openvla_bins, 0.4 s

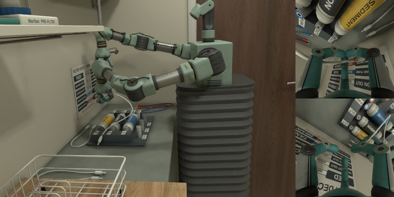R -262 -160 1513, 6 96 27, -5 27 -96, 32, tips 0 -25 133, 21 12 133, -21 12 133. L -254 17 1454, -4 75 66, -44 58 -69, 1, tips 0 9 132, 6 -3 131, -7 -4 131. Base. Camera 552, -6 -96 -27

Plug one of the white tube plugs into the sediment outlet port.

128 128 128 128 128 128 59 128 128 128 128 128 128 128 128 128 128 128 128 128 128 128 10 128 129 129 131 126 130 126 127 130 128 128 128
